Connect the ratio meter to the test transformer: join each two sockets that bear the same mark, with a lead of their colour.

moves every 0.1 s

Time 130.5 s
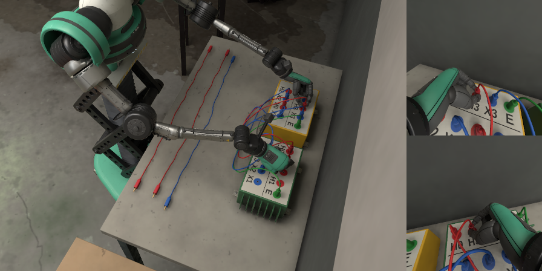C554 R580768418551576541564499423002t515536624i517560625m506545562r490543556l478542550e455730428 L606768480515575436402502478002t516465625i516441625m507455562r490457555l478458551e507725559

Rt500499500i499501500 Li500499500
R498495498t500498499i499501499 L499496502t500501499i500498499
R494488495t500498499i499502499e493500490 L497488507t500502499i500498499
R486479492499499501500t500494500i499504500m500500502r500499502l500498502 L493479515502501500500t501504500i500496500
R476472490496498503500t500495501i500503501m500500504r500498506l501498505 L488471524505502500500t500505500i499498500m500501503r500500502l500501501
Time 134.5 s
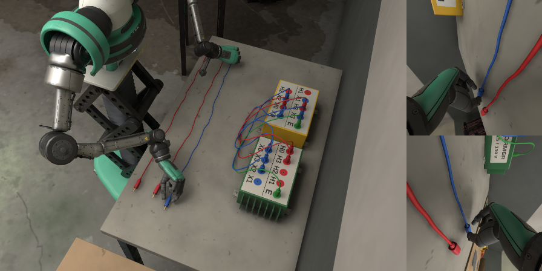C554 R476796393473564428594501465010t515529624i515564625m507544575r490540566l479539559e397726401 L544795572527564572406500535009t515471624i515436626m507457574r490460566l479461560e485717615

R501507500 L500508500
R500504500
hold
hold
Rt500503500i500497500 Lt500498500i501504500
Rt500505500i500495500 Lt500496500i501506500
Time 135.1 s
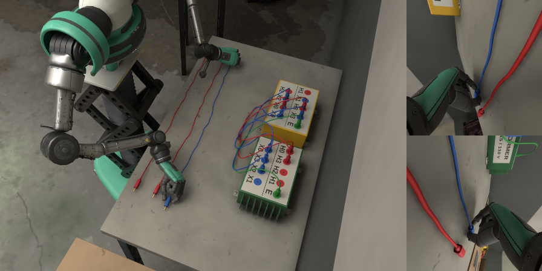C554 R477798393473565428594500465009t515530624i515564626m507544575r490540566l479539559e398727401 L544797572527564572406500535009t515471624i515436626m507457574r490460566l479461560e485718614

Rt500505500i501494500 L500500500t500496500i501507499
Rt500505500i501494500 Lt500496500i501508499
Rt500505500i501493500 Lt500496500i501507499
Rt500502499i500495498 Lt500498499i501503499
Rt501507497i502491496m500500498r500500498l500500499 Lt500493498i501508497m500500498r500500499l500500499
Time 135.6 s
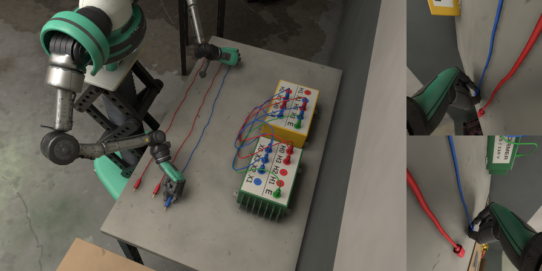C554 R477797393473565428594500465003t515534625i515559627m507544575r490540566l479539559e398727401 L544797572527564572406500535003t515467625i516441626m507457574r490460566l479461560e485718614

Rt501513495i502487494m500500497r500500497l500500497 Lt501488496i502513495m500500497r500500497l500500497
R500499500t501509497i501492497m500500497l501500497 L500499499t501487496i502514495m500500497
R501492502501501499500t501506498i501494498m500500497r500500497 L499492497498499500500t501487496i502515495m500500497r500500497l501500497
R504483505503502497500m500500497r500500497l501501498 L500483493496499500500t501489497i502512496m500500497r500500497l501499497
R508473507507504494500m500500497l500500498 L503471487491497500500t501493498i501507498m500500497
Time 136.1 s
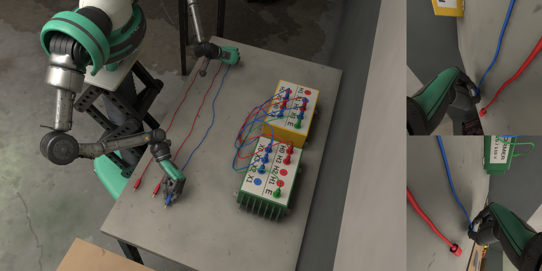C554 R477794394473566430593499464003t515534624i516558625m507544570r490540562l479539556e398726401 L544794570526566570406501534001t515466624i516443625m507457570r491460562l479461556e485716615

R511466508510505491500m500500497r500501497l500500498 L506462481487495500500t501494498i501506498m500500497r500500497l500500498
R516462506512506489500 L512457477484494500500m500500497l500500498
R520461505513506488500m500500497l500501499 L517458474483494500500m500500497r499499498
R523462503514506488500 L522460472482494500500i501506498m500499498l500499499
R525464501513506488500r499501499l500501499e507491493 L525463471482494500500e512494494
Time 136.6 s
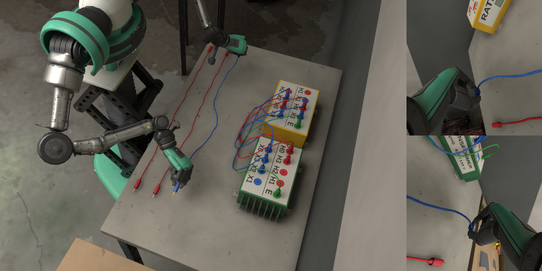C554 R486776398482584449588491454003t515534624i516558625m507544566r491541559l479540554e397720397 L550774557520584551403509524002t515467624i516443626m507456565r490459558l479460553e488710616

R528465500513506489500 L528466470482495500500
R530467500513506489500 L530468469482495500500
R531469499514507488500 L531471469482494500500
R532471498514507488500 L532473469482494500500
R533472497513506488500 L532475468482494500500
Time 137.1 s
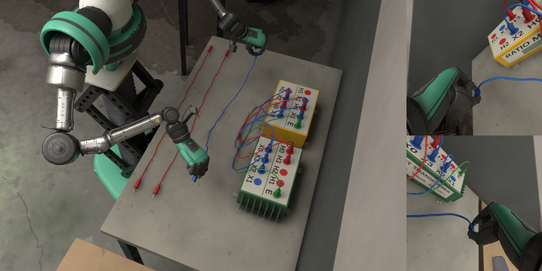C554 R502759399497596473579486441003t515534624i516558625m507544566r490541558l478541553e404721396 L565758540516596523401514510003t515467624i516443626m507455565r490459558l479459553e496712609

R534474497513506488500 L533476468482494500500t501493498i501507498r500499500
R535476497513506488500 L533477467482494500500
R535478497513506488500 L534479467482494499500r500499499e516505473
R536479497513506488500 L534482467482494499500t501491498i501508497m500500499l500499499
R537481497513506488500t501508498 L534483467482494499500t501490498i501510497r500499498
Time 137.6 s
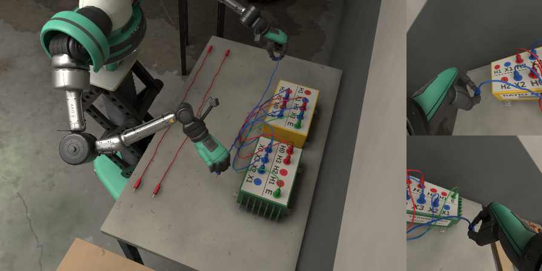C554 R520748398514599494570486430003t515534624i516558625m507544566r490541558l478541553e415725399 L581747523514599495401514496003t515467624i516443626m507455565r490458558l479459553e504716595

R538484498513506488500r500501499e526506509 L534486466482494500500t501489497i502511496m500500498
R539487498513507487500t501509498i501492498m500501499l500501499e527505510 L535489465482494499500t501487496i502512496l500500499
R540493498513507487500t501510497i501490497m500501498r500501498 L536493464482494499500t502486495i503514495
R540500498513506488500t502511497i502489497l500501499 L535499464482494499500
R534514499513506488500t501513496i502487496m500500498r500501499l500500499 L532511467482494499500i502514495
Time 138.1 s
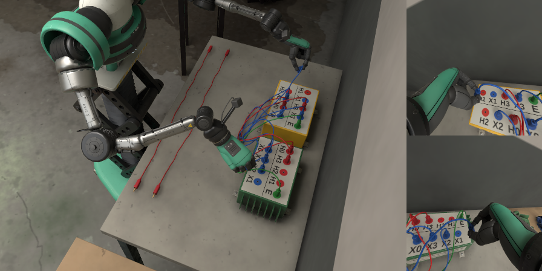C554 R544742397537591516558491419003t515534624i516558626m507545564r490542557l478542552e430728406 L601741501516591462402509480002t515466624i517443626m507455563r490457556l478458551e511718575

R527527500513507488500t502514495i503486495 L528524471483494499500
R515536500512507488500i502486495 L519536481483494499500
R505538499511506489500r500500499 L509541491485494499500
R499534500508504492500 L502537499489496499500e491514498
R498524500505503495500t502512497i502489496 L499526501493498499500e494508501
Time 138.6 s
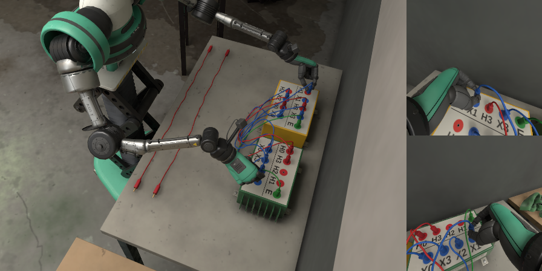C554 R552758397556578530548499412002t515535624i516558626m507545563r490543556l478541551e429736414 L610757491520577440405501470002t515466624i516443626m507455563r490457556l478459551e508724564

R499512500t501507498i501493498 L499514502t502491498i502510497
Rt501506498i501495498m500500501r500500501 Lt502495499i501506498
Rl501500501 Lt501495499m500500501l501500501
Ri501494498m500500502 Lt501494498r500500501
Rr500500501 Lm500500502
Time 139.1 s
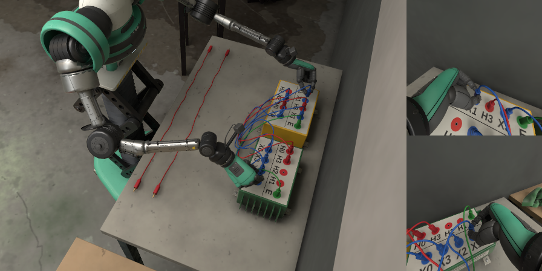C554 R552761397558576530547500412003t515534624i516559625m507545564r490543557l478541552e428737415 L610761491521576438405501469003t516467624i516443626m507455564r490457557l478459552e508725565

L500500501
R500500500
R500502500500500499500 L500502500499499500500
R500505501501500498500 L500505500498499500500
R499508501501500498500 L500507501498500501500
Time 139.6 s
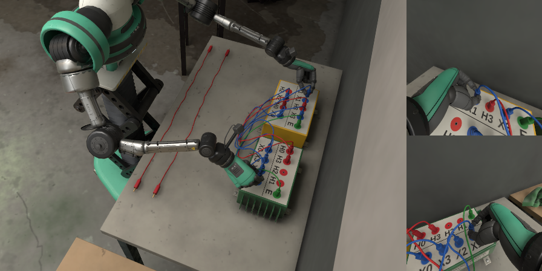C554 R552762397559575530547499412003t515534624i516559626m507545565r490543557l478541552e428738415 L610762491521575437405501468003t516467624i516443626m507455565r490457557l479459552e507725565

R499508501501500498500 L500507501
R500508500 L500507501499500500500
R500507500 L500507500
R500506500 L500506500
R500505500 L500505500
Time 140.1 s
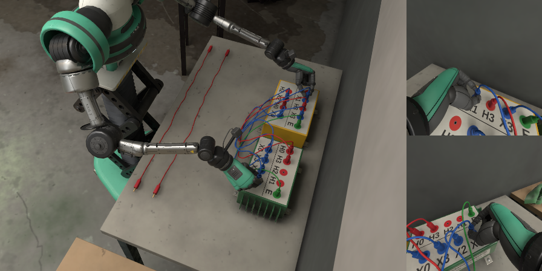C554 R552765398560574531547499412003t516534624i516559626m507545565r490543557l478541552e427739416 L610765492521574436405500469003t516467624i516443626m507455565r490457557l479459552e507726564

R500504500i501493498
Rt500508498i501491497 L500504500t501492498i501507498
Rt500509498i501490497m500500499r500500499l500500499 Lt500491497i501509497m500500499
Rt501511497i502489496 Lt500489497i501510497m500500498r500500499
Rt501513496i502487496m500500498 Lt500488497i502512496l500500499
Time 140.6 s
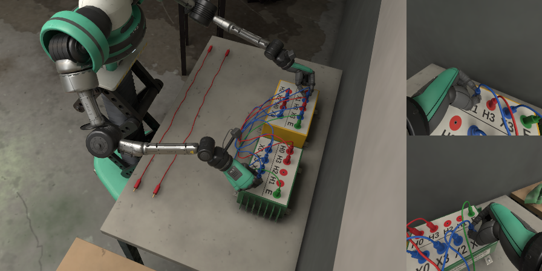C554 R552766398560574531547499412002t516534624i516558625m507545564r490543557l478541551e427739416 L610766492521574436405500469002t517466624i516443626m507455564r490457557l479459552e507726564

R500504500t502524490i504476489m499500500 L500504499t501477491i504523490m499500500l500501500
R500506501t504536481i507465480l500500501 L500506499t503465482i507534480
R500509501t504538479i507463477 L499509499t504462480i507537477l500499500
R501510500t505537480m500500499l501500500 L499511499t504462480i507538476m500500499l500499500
R500512500i507462477 L499512499
